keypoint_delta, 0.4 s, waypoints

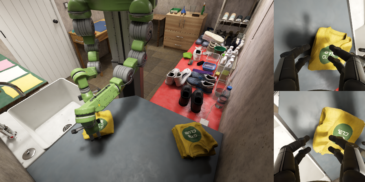R -327 688 550, 9 98 -20, 53 -22 -82, 51, tips 19 -34 147, 18 33 147, -18 34 147, -18 -33 147. L -281 685 389, -17 96 23, -45 -28 84, 51, tips 18 34 147, 18 -33 146, -18 -33 147, -18 33 147. Base. Camera 1621, -3 69 72, 100 5 0

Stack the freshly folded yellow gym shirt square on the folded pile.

R521505512513503501481494476t500497500i500503500m500503500r500497500 L511506502532500517511501497t500502500i500497500m500497500r500503500 B500500500
